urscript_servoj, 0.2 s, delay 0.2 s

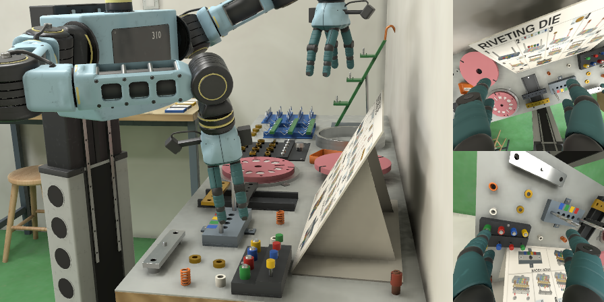R joints 80 58 -82 101 -80 82 95, 468 -203 968, -7 30 -95, -58 76 28, 112, tips 19 -66 131, 19 66 131, -19 66 131, -19 -66 131. L joints 120 32 -103 82 -66 97 -41, 508 150 1149, 0 0 -100, 0 -100 0, 112, tips 19 66 131, 19 -66 131, -19 -66 131, -19 66 131. Torso joints 715. Base. Camera 1009 -1029 1302, -53 81 -25, 84 54 -4
servoj([1.4005, 1.0172, -1.4317, 1.7688, -1.3914, 1.4241, 1.6619]) # right
rq_move(0) # right
set_thumb([0.019, -0.066, 0.131]) # right
set_index([0.019, 0.066, 0.131]) # right
set_middle([-0.019, 0.066, 0.131]) # right
set_ring([-0.019, -0.066, 0.131]) # right
servoj([2.0917, 0.5601, -1.7890, 1.4312, -1.1494, 1.6993, -0.7208]) # left
rq_move(0) # left
set_thumb([0.019, 0.066, 0.131]) # left
set_index([0.019, -0.066, 0.131]) # left
set_middle([-0.019, -0.066, 0.131]) # left
set_ring([-0.019, 0.066, 0.131]) # left
set_torso([0.715])
set_base([0.000, 0.000, 0.0000])

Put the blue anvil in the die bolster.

servoj([1.6068, 0.8424, -1.7109, 1.7146, -1.5517, 1.4405, 1.5728]) # right
servoj([2.0920, 0.5604, -1.7885, 1.4313, -1.1484, 1.6997, -0.7207]) # left
set_base([0.000, 0.000, -0.0003])
